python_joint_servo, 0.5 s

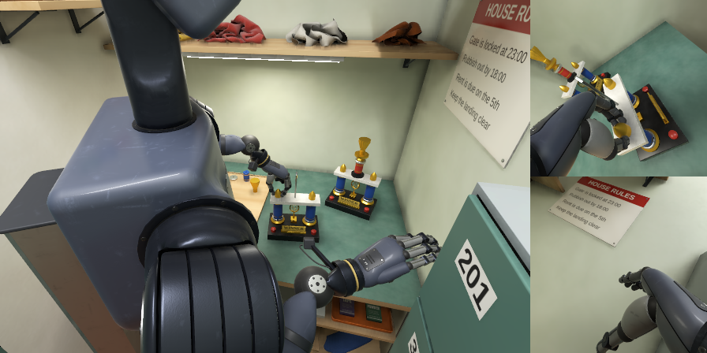R joints -11 13 -38 128 -70 -45 63, 468 -83 1139, 84 -2 -53, 53 -2 84, 96, tips 15 -12 123, 21 106 124, 4 106 125, -13 107 122, -28 104 102. L joints -39 52 23 114 64 -48 -17, 362 428 974, 0 1 -100, -95 32 0, 17, tips 15 -29 124, 23 -62 125, 7 -62 125, -10 -43 56, -22 -42 51. Torso joints 879. Base. Camera 78 -360 1602, 24 80 -55, 96 -29 -1
right.servo_j([-0.187, 0.222, -0.667, 2.239, -1.225, -0.782, 1.104])
right.gripper.move(0.096)
right.move_thumb(0.015, -0.012, 0.123)
right.move_index(0.021, 0.106, 0.124)
right.move_middle(0.004, 0.106, 0.125)
right.move_ring(-0.013, 0.107, 0.122)
right.move_little(-0.028, 0.104, 0.102)
left.servo_j([-0.677, 0.910, 0.402, 1.996, 1.123, -0.838, -0.289])
left.gripper.move(0.017)
left.move_thumb(0.015, -0.029, 0.124)
left.move_index(0.023, -0.062, 0.125)
left.move_middle(0.007, -0.062, 0.125)
left.move_ring(-0.010, -0.043, 0.056)
left.move_little(-0.022, -0.042, 0.051)
torso.move(0.879)
base.move(0.000, 0.000, 0.000)

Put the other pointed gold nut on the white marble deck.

right.servo_j([-0.186, 0.221, -0.666, 2.237, -1.224, -0.782, 1.103])
left.servo_j([-0.338, 1.129, 0.097, 1.660, 1.773, -1.188, -1.409])
left.gripper.move(0.002)
left.move_thumb(0.017, -0.052, 0.116)
left.move_index(0.022, -0.051, 0.121)
left.move_middle(0.006, -0.052, 0.121)
